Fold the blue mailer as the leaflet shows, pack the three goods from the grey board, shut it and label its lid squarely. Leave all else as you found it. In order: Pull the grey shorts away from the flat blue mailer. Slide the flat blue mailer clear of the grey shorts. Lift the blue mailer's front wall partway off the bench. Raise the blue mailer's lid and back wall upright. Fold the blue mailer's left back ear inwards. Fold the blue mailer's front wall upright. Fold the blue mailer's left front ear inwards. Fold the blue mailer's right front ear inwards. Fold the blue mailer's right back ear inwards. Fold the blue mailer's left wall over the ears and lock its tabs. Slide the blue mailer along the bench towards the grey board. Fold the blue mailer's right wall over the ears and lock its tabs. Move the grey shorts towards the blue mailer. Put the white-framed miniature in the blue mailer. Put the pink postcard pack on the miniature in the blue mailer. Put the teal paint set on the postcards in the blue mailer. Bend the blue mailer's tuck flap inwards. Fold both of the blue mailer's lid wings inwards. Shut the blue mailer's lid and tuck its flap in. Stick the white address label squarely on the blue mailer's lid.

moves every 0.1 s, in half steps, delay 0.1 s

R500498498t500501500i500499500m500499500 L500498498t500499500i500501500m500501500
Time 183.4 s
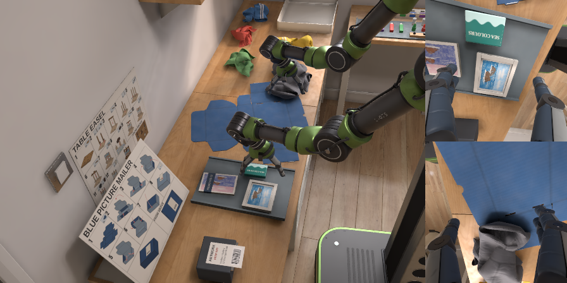C543 R558770612500600500402500520126t500425646i512574647m488574647e600691556 L520770494500600500598500479126t500575645i512426647m488426647e568688447

R487488486502484507500t500505500i500495500m500495500 L485496484512508509500t500495500i500505500m500505500
R460474470508458516500 L460492463531518524500t500495500i500505500m500505500
R446458445513434524500t500501500i500501500m500501500 L442484444547532536500t500498500i500501500m500501500
R443446424513420522500t500507502i500495501m500495501 L435474437553544542500t500493502i500505501m500505501
R460436402510414517500t500501500i500500499m500500499 L449466440550554539500t500499500i500501500m500501500
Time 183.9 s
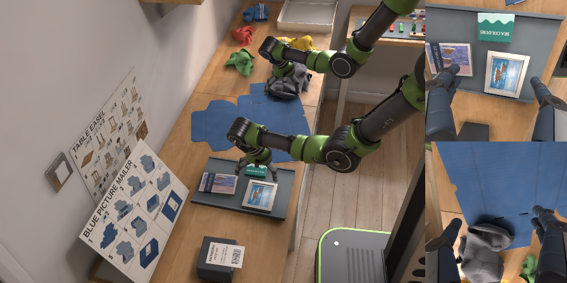C543 R552766608491600503400491497124t500429646i512571647m488571647e603694550 L513768490489598518594516470123t500570646i512430647m488430647e573692440

R481432384506412508500t500507501i500494501m500494501 L470464447545564534500t500493501i500506501m500506501
R502432377506410501500t500514502i500490502m500490502 L492464465539570526500t500488502i500509502m500509502
R516432376507410498500t500498499i500501500m500501500 L509466482534574521500t500502499i500499499m500499499
R527432383511410497500 L510466509532576522500
R535434393513412497500i500506498m500506498 L504468534532574529500
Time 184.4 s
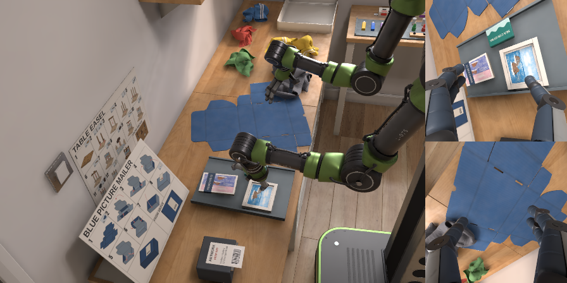C543 R549753585486599501422489439110t500437647i512564648m488564648e617701533 L508761482487584553567546442110t500563647i512436648m488436648e582698428

R543434401517412496500 L495468561532572537500
R551434412520412495500 L493470585531570541500
R545448433517430496500 L493470605527570542500t500501500i500499500m500499500
R532468461511456497500 L495470622522570543500
L496470635519566542500
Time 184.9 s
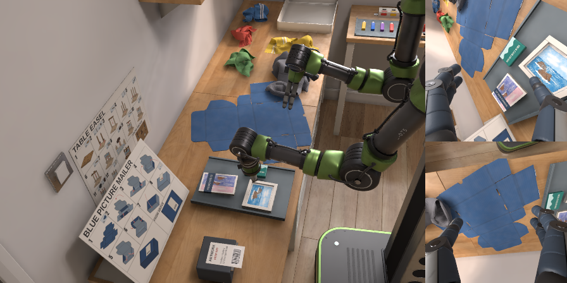C543 R557740567487599505468501405120t500431646i512568647m488568647e638702522 L507755498500569572519571432120t500569646i512432646m488432646e581698430

R505496495 L496474643515560539500
L497480619509544529500
L501486572506526518500
L503492530502510509500
hold
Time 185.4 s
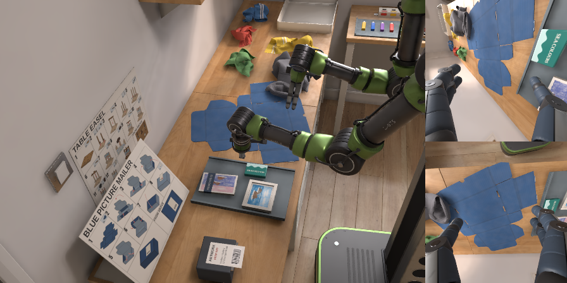C543 R558739566488599506473502404120t500431646i512568647m488568647e641702521 L507751521512564576480576439120t500569646i512432646m488432646e575693440

hold
hold
hold
hold
B500498501
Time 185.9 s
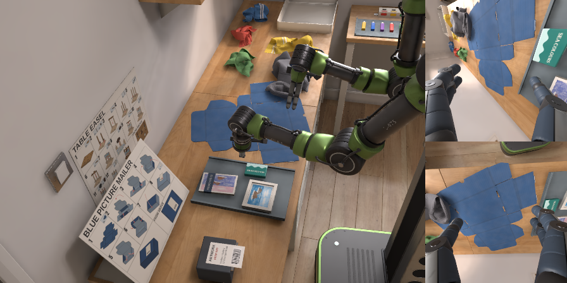C543 R558739566488599506472502404120t500431646i512568647m488568647e641702521 L507750521511564576479576439120t500569646i512432646m488432646e575693440

B499493502
B497485504
B495476506
B493468508
B492462510
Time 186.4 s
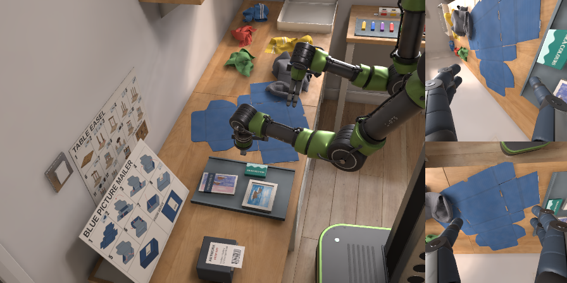C543 R559739570488599506474503404120t500431646i512568647m488568647e643702527 L509750525510564576481577439120t500569646i512432646m488432646e577693445

B491455512
B490449514
B490444515
B489441516
B488437517
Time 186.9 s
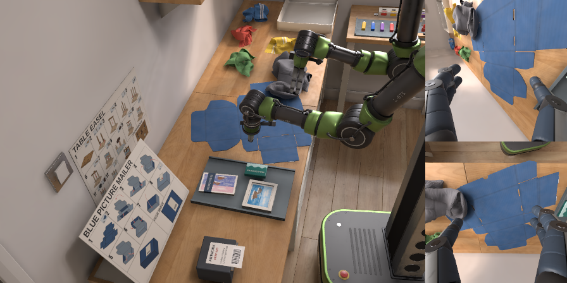C543 R565739591487599505478502402120t500431646i512568647m488568647e650702549 L516750544507564577483576438120t500569646i512432646m488432646e588693464

B487434518
B487432519
B487431519
B487431518
B488433518
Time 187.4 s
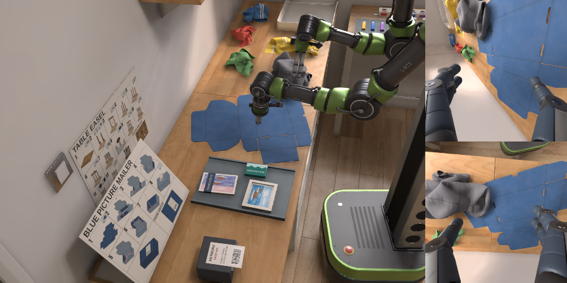C543 R570739619487599504485502401120t500431646i512568647m488568647e657702582 L525750569502564577488576437120t500569646i512432646m488432646e601693493

B488436518
B488438517
B488442515
B490447514
B491453513
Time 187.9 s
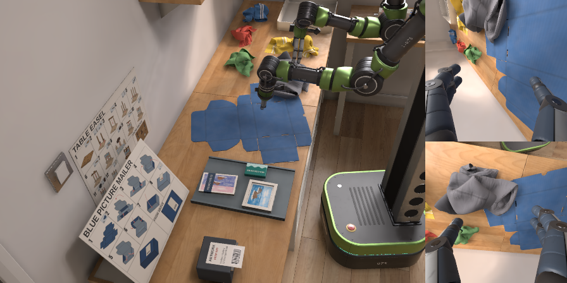C543 R573739645487599503491502400120t500431646i512568647m488568647e662702615 L531750592497564577491576436120t500569646i512432646m488432646e612693522

B492458512
B493465509
B495473507
B496481505
B497488504
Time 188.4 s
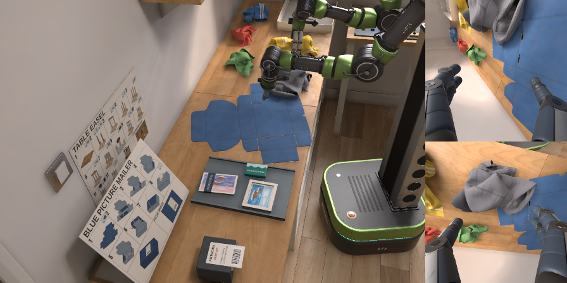C543 R573739661487599503494502400120t500431646i512568647m488568647e664702635 L533750606494564576494576436120t500569646i512432646m488432646e617693541

hold
hold
hold
hold
hold
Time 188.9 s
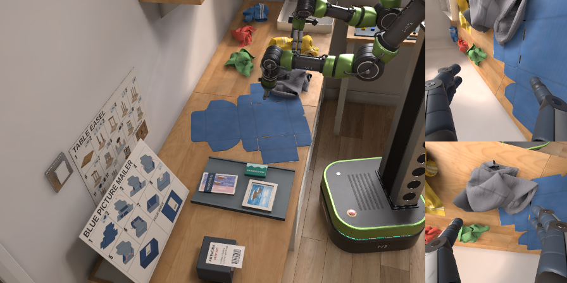C543 R574739661487599503495502400120t500431646i512568647m488568647e665702638 L534750607494564577494576436120t500569646i512432646m488432646e618693543

hold
hold
hold
hold
hold
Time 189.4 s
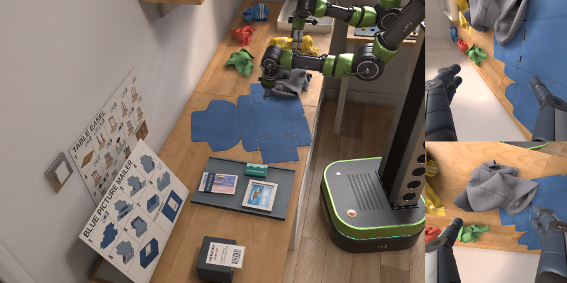C543 R574739662487599503495502400120t500431646i512568647m488568647e665702638 L534750607494564577494576436120t500569646i512432646m488432646e618693543

R502506499e498506500 L502504499e498506500
R502520499e498522500 L502520499e498520501
R502540499e498538500 L502538500e498538501
R502554499e500550500 L502556499e498550501
R502562499e500556500 L500562500e498554501
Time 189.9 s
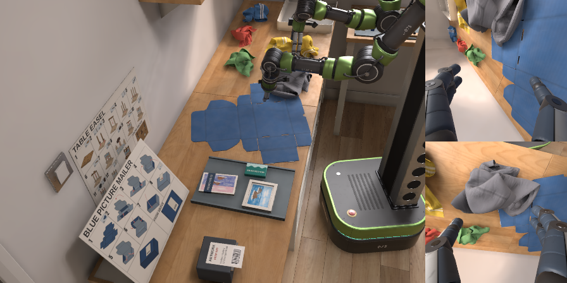C543 R574743662487599503495502400120t500431646i512568647m488568647e665704638 L534754607494564577494576436120t500569646i512432646m488432646e618696543

R502562499e500556500 L502562499e498556501
R502550499e498556500 L502550499e498556500
R502532500e496544501 L502532499e500544500
hold
L502502499
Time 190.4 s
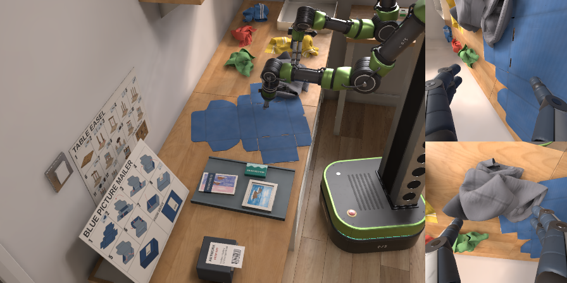C543 R574754662487599503495502400120t500431646i512568647m488568647e665716638 L534765607494564577494576436120t500569646i512432646m488432646e618707543

hold
hold
hold
R495534495t500502500i500497500m500497500 L492536490500496500500
R490568491500498500500t500510500i500489500m500489500 L484568480500494500500
R486596490500496500500t500511500i500488500m500488500 L484576480500494500500
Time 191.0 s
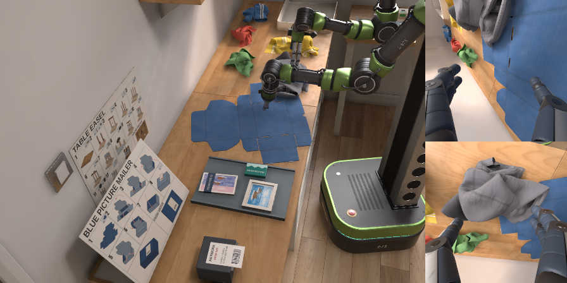C543 R573756662487599503495502400116t500433646i512566647m488566647e665717638 L533768606493564577495576436120t500569646i512432646m488432646e618708543

R484602490t500505501i500496501m500496501 L491560487
R489592493501496502500t500501500i500498500m500498500 L498542493
R495578495t500504500i500496500m500496500 L503532497
R500566498t500514500i500488500m500488500 L502520499
R502562499t500500499i500500499m500500499 L504514499
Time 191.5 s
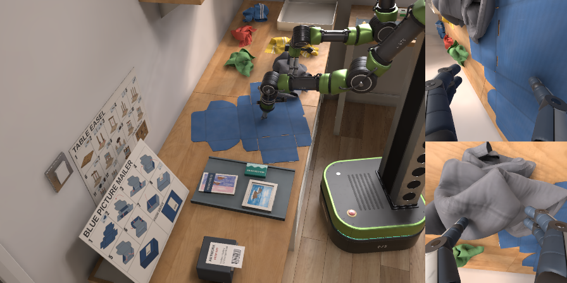C543 R571775660487599503497503400095t500443646i512555647m488555647e664717638 L531778604492564576496576435118t500567646i512432646m488432646e615706543

R500560500t500497500i500502500m500502500 Lt500504499
R500558500t500494499 Lt500505498
R500542500 Lt500507498
Lt500508497
Lt500510497
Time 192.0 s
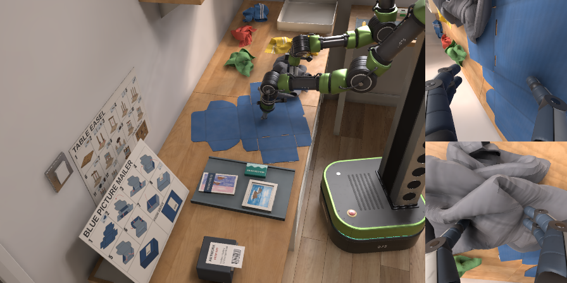C543 R571786660486599503498503400095t500443645i512555647m488555647e663717638 L531779604491565575496575434115t500564647i512432646m488432646e614706544

Rm500501500 Lt500510497
Lt500511497
Lt500512497
Rt500503500i500498500m500498500
Rt500506500i500496500m500495500 Lt500512496
Rt500506500 Lt500513495
Rt500506500i500495500m500495500
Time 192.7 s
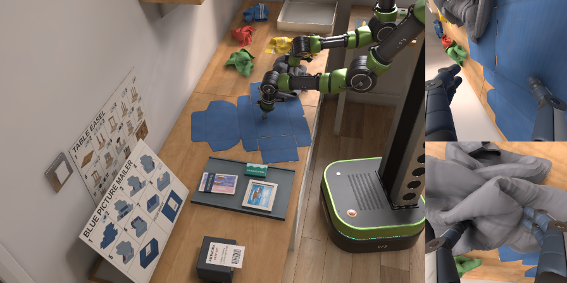C543 R571786660486599503498503400090t500446645i512554647m488553646e663717638 L531778604491565575496575434117t500566647i512432646m488432646e614706544

Rt500506500i500495500m500495500 Lt500514495
Rt500506500i500495500m500495500 Lt500514495
Rt500507500i500495500m500494500 Lt500515495
Ri500495500m500494500
Rt500506500i500495500m500494500 Lt500515494
Rt500506500i500495500m500494500 Lt500515494
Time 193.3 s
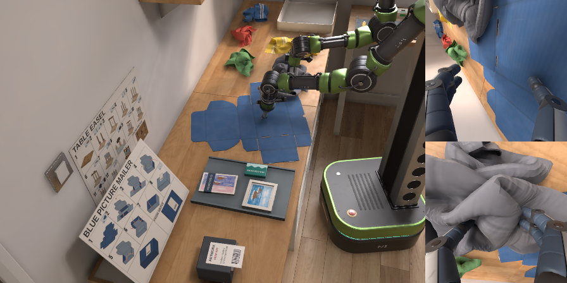C543 R571786660486599503498503400077t500454645i512548646m488547646e663717638 L531778604491565575496575434118t500567646i512432646m488432646e614706544

Ri500495500m500494500 Lt500516494
Rt500506501i500495500m500494501
Ri500495500m500494501
Rt500505500i500495500 Lt500516493
Rt500505500i500495500m500495500 Lt500517493
